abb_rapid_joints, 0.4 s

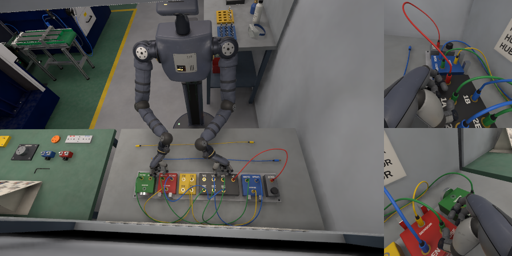R joints 29 16 -44 86 -21 -72 126, 659 -148 74, 64 28 -72, 42 -91 3, 11, tips 18 29 106, 17 65 108, 7 44 68, -10 41 60, -22 40 54. L joints 30 6 -37 75 -37 -88 141, 657 205 78, 74 8 -67, 8 -100 -3, 11, tips 19 -29 107, 17 -65 108, 7 -44 68, -10 -41 60, -22 -40 55. Torso joints 807. Base. Camera 891 113 1053, -49 -8 -87, -4 100 -8
T_ROB_R: MoveAbsJ [28.7,16.2,-43.7,85.5,-20.7,-71.8,125.6], vmax, fine, tool0;
T_ROB_R: g_MoveTo 11.1;
T_ROB_R: Set_thumb [18.3,28.6,106.4];
T_ROB_R: Set_index [17.5,65.0,107.8];
T_ROB_R: Set_middle [6.6,44.4,68.2];
T_ROB_R: Set_ring [-9.9,40.6,60.0];
T_ROB_R: Set_little [-21.5,40.0,54.3];
T_ROB_L: MoveAbsJ [30.0,6.0,-36.5,74.8,-36.6,-88.3,141.4], vmax, fine, tool0;
T_ROB_L: g_MoveTo 10.9;
T_ROB_L: Set_thumb [19.0,-28.6,106.8];
T_ROB_L: Set_index [17.4,-65.2,108.2];
T_ROB_L: Set_middle [6.6,-43.8,67.7];
T_ROB_L: Set_ring [-10.1,-41.1,60.3];
T_ROB_L: Set_little [-21.5,-40.2,54.7];
Set_torso [806.8];
Set_base [0.0,0.0,0.0];

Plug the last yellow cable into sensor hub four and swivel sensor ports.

T_ROB_R: MoveAbsJ [25.7,21.6,-41.7,101.2,-17.2,-81.3,120.9], vmax, fine, tool0;
T_ROB_R: g_MoveTo 9.8;
T_ROB_R: Set_thumb [18.2,28.9,106.0];
T_ROB_R: Set_index [17.7,64.3,107.6];
T_ROB_R: Set_middle [6.6,43.4,73.2];
T_ROB_R: Set_ring [-9.9,40.6,63.5];
T_ROB_R: Set_little [-20.7,39.6,59.3];
T_ROB_L: MoveAbsJ [25.6,8.9,-37.3,91.6,-37.2,-98.3,134.7], vmax, fine, tool0;
T_ROB_L: g_MoveTo 10.7;
T_ROB_L: Set_thumb [18.5,-29.1,106.7];
T_ROB_L: Set_index [17.4,-64.2,108.1];
T_ROB_L: Set_middle [6.6,-43.8,73.7];
T_ROB_L: Set_ring [-9.7,-40.9,64.9];
T_ROB_L: Set_little [-21.4,-39.8,58.8];
